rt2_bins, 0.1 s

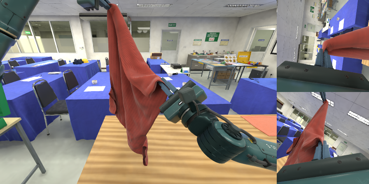R 467 -81 1333, 89 37 27, 7 -69 73, 3. L 654 123 1589, 91 -33 -23, -22 8 -97, 4. Base. Head 0 24. Camera 122 0 1455, 91 0 -41, 0 -100 0

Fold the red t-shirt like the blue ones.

0 128 125 133 133 139 133 255 130 131 125 128 128 123 255 128 128 128 128 128
